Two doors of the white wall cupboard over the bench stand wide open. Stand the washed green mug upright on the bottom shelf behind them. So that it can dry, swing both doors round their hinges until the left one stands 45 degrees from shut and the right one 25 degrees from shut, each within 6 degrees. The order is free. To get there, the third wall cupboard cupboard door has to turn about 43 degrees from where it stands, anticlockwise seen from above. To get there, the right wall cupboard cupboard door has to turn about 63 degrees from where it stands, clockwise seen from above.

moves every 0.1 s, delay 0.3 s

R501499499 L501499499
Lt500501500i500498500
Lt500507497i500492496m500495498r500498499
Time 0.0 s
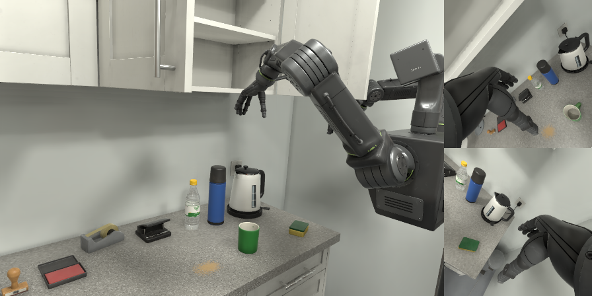C511 R624538564500600500434500575081t513490603i518589604m503590605r489590602l476588586e716490546 L528518514500600500566500425080t513510603i518411604m503411605r489410602l476412586e547486421

Lt500514493i500488493m500490494r500492496l500496497
Lt499517489i500483489m500482488r500486492l499491493
Lt500515488i500484488m500487490r500485490l498485486
Lt499508492m500491493
Lt501504495i500493493m500494495r500494495l499491491
Li500497496m500496497r500495495
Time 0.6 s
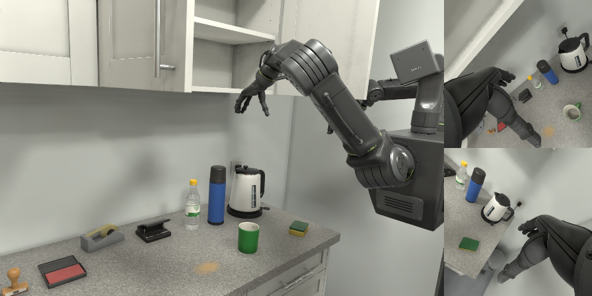C511 R624538564500600500434500575081t513490603i518589604m503590605r489590602l476588586e716490546 L528518514500600500566500425080t512527593i518396597m503395595r489397595l476406581e547486421

Lt501500500i500499499m500498499r500497497l499497496
R501501502500500503500t500502501i500497501m500499500r500495500l500497502 L501505496501500499500l499497496
R501504506499500506500t500513503i500493502m500496500r500494500l500496502 L501513491502500496500i500501501
R502506513497499512500t500502501i500498501m500497500r500498500l500499501 L500523485504499493500
R503507517496499516500t500505500i500495500m500493500r500496500l500496502 L499531480506499490500i500502501m500501501l500499498
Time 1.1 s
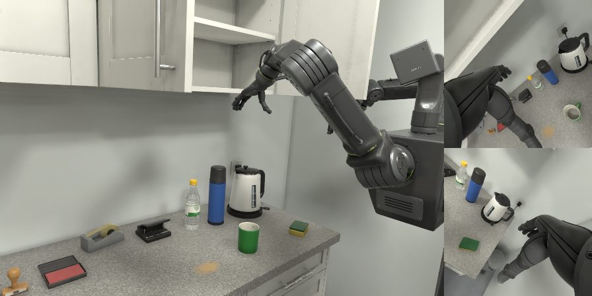C511 R624538564499600500434500575081t513490603i518589604m503589605r489589602l476587586e716491546 L528519514500600500566500425080t513531589i518390590m503390591r489390588l475398573e547486421

R503507520495498520500t500506499i500491499m500489500r500491500l500494503 L497537475507498488500t500498502r500501501
R503505520495498522500t500511500i500489500m500488500r500488500l501493503 L496541472508498485500t500500501l500499499
R502500517495498522500t500511500i500489500m500488500r500489500l501491503 L494541471509498484500t499498501m500501500r500502502
R502494514495499522500t500512500i500488500m500488500r500488500l500490502 L491539471509498483500t500493504i500504502m500503501r500502502l500499499
R502487508496499522500t500511500i500489500m500488500r500488500l500488501 L489538472510499484500t500499500i500499500m500501500
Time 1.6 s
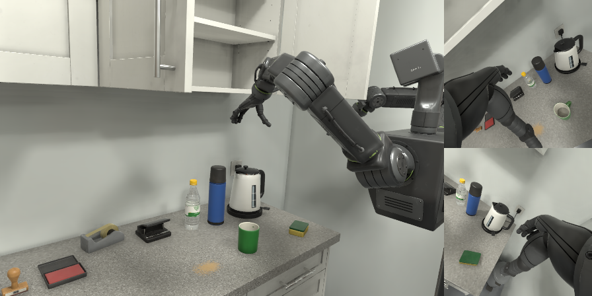C511 R623540572476597493434489574062t513502605i518576605m503577605r490577602l476580590e725507552 L528532506515598509567497426080t513530591i518392591m503391592r489390589l475398574e541497409

R502482503496498523500t500507500i500492500m500491500 L490539473512499486500t500492506i500504503m500503502r500502501l500501501
R503479497496498523500t500503500i500495500r500495500l500496500 L493542476514500488500t500501500i500500501m500501502
R504478494496497523500t500503500i500494500m500495500r500495500l500496500 L496545478515500489500t500495503i500503502m500502501r500502501l500501502
R505477491497497523500t500504500i500494500m500495500r500495500l500496500 L497547479515500489500t500487506i500507504m500505502r500501501
R506477490498496523500t500504500i500494500m500495500r500495500l500496500 L498549480515500490500t500501500i500501501m500501501r500502502l501501502e516588478
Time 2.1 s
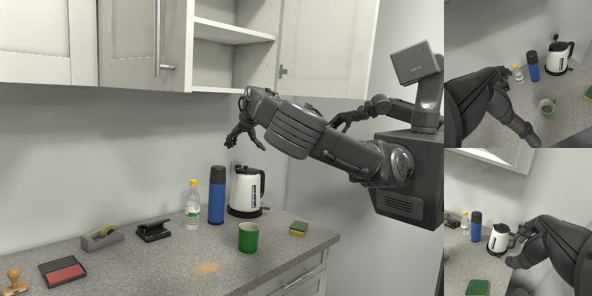C511 R623535575445582485438472574035t513515605i518562606m503562605r490562602l477566592e732533557 L524549495536590526568495426080t513524595i518395593m503394594r489393591l475398573e536523392

R506477488498496523500t500505500i500494500m500495500r500495500l500495500 L499550481516500490500t500495502i500504502m500502501r500501501e525584481
R506477487498496523500t500505500i500494500m500495500r500495500l500495500 L499551483516499490500t500508496i500498499m500499501r500501501
R506477487498496523500t500506500i500494500m500495500r500495500l500495500 L499552486516499490500t500501500i500501501r500501501l500500501
R505477487498496523500t500506500i500494500m500495500r500495500l500495500e490535496 L499552490515499490500t500493504i500505503m500502501r500502501l500501501
R503477488499495523500t500505500i500494500m500495500r500495500l500495500 L499553496515498489500t500502499i500499499m500501500
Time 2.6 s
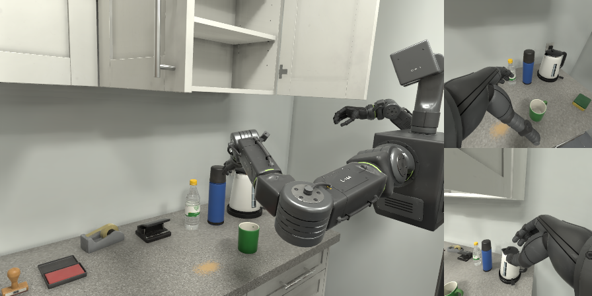C511 R624524571422558478447456572021t513521605i518553606m503555605r490555602l477559592e729558558 L523570487549574546567502426080t513520597i517399596m503396596r489395593l476399575e544560382

R500477488499495522500t500506500i500494500m500495500r500494500l500494500 L498554502514498489500t500495502i500504502m500504502r500502501l500501501
R498476489499494522500t500506500i500494500m500495500r500494500l500494500 L498553508513497488500t500505497i500498499m500501501
R495477490499494521500t500506500m500494500r500494500l500494500 L498551513512497489500t500497501i500502501r500501501
R494477491500494520500t500506499m500495499r500495500l500494500 L499549516511497489500t500504499i500498500m500500501
R492478491500494519500t500506500m500496500l500495500 L499547519510497489500t500496502i500501501m500501501r500501501l500501500
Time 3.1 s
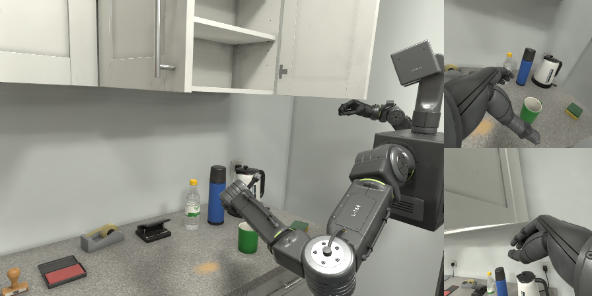C511 R624513566409529471459442570004t513529605i518545606m503547606r490547603l476551592e724570557 L523593487558553562570508429080t513518598i517401597m503399597r490398594l476402578e557584383

R491478492500494518500t501512496i499494498m500497499 L499544521508497489500t500503499i500499500
R491479493500494517500t501514494i499493497m500497498 L499541523507497489500t500502499
R490480494500494516500t501503499i500499500m500499500 L499539524507497490500t500503499i501500500m500501501r500501501
R490482495500494515500t501504499i500498499m500499500 L499537525506497490500m500500501
R489483496501495513500 L499533524505497491500t500498501i500501501r500501501
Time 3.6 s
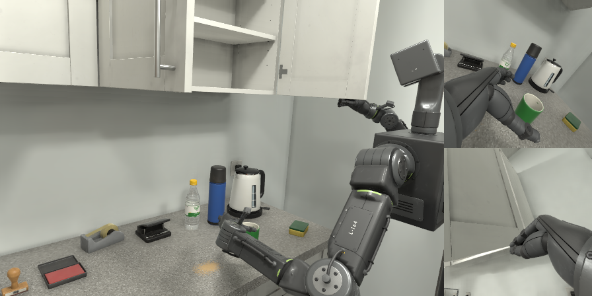C511 R621502562407503463471432567000t512535604i517541605m503541605r490542603l476544592e717574560 L522612495562532571574506433080t513520598i517400598m503399598r490399595l477405580e564600396

R490484496501495512500t501504499i500499500 L499529522504497492500t500499500m500501500
R491485496501496511500 L500524518503497494500m500501500
R492487496500496510500 L500519514503498495500
R494490497500497507500 L500512509t500501500
L500506505
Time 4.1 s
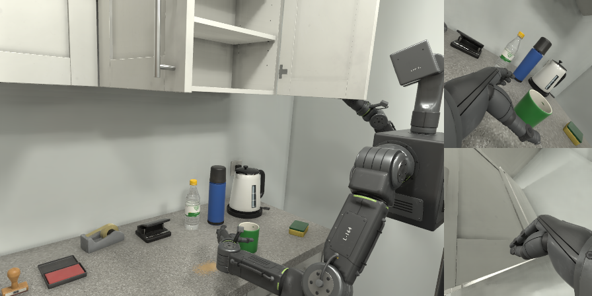C511 R616494560412485456479427565000t512534605i517541605m503541605r490542603l476544592e704578565 L521626506563517576577501436080t513520598i518401598m503400599r490400596l477405580e568609411

hold
hold
hold
hold
hold
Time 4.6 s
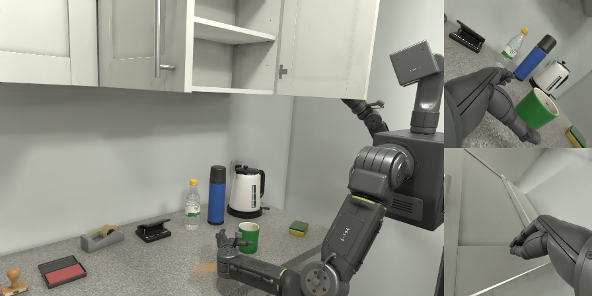C511 R614492560414480453482426564000t512534605i518542605m503541605r490542603l476544592e698580566 L521630509563515576577500437080t513521598i518401598m503400599r490400596l477405580e568610415

hold
R501499498 L501499498
hold
hold
hold
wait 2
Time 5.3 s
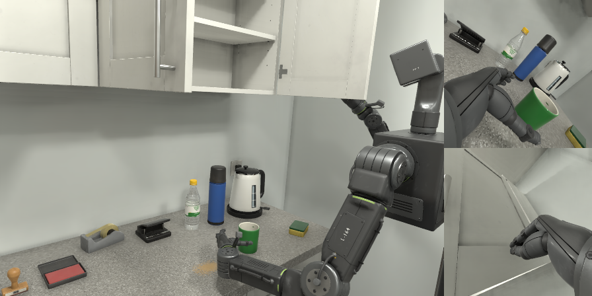C511 R614492560414480453482426564000t512534605i518542605m503541605r490542603l476544592e698580566 L521629508563515577577500437080t513521598i518401598m503400599r490400596l477405580e568610415

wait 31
L506502506t500499501i500503502m500501501r500502501l500501501
L511506513500499499500t500495502m500501500r500506503l500504503
L516508520t500481506i500510504m500505501
L518509522t500496502i500505503m500504503l500504503
L518508521i500504502r500503502
L517506520i500502502m500502503r500503502l500503502
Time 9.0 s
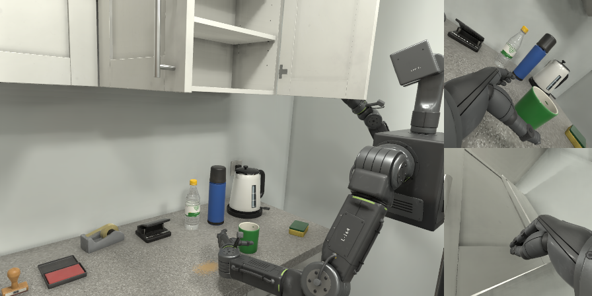C511 R614492560414480453482426564000t512534605i518542605m503541605r490542603l476544592e698580566 L523631511562514577578500437080t513518599i518403600m503401600r490403598l477407582e570611417

L515504517t500501500i500502501m500505503r500503502l500502501e503502509
L514502515t500495502i500502501m500504501r500503502l500502501
L512501513t500485504i500508503m500505501
L511500511t500499501i500499500m500502501
L507500507t500496500i500504501m500501500r500504500l500502502
